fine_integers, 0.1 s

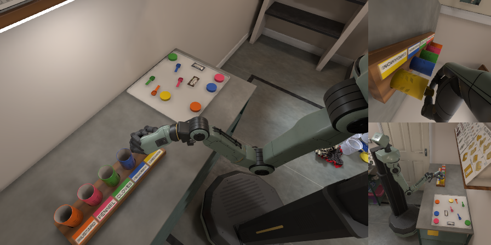R 348 560 139, 77 53 -36, -57 82 0, 10, tips 22 35 129, 23 75 131, 8 53 82, -13 49 73. Base. Camera -76 526 822, 52 -20 -83, -31 -95 4
34833,56043,13856,-5834,18732,4055,997,2235,3493,12850,2347,7543,13100,822,5258,8174,-1332,4939,7260,0,0,0

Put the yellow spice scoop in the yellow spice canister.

34858,56049,13869,-5841,18735,4046,745,2228,3638,12773,2359,7225,12953,824,5257,8185,-1334,4936,7270,0,-4,-2
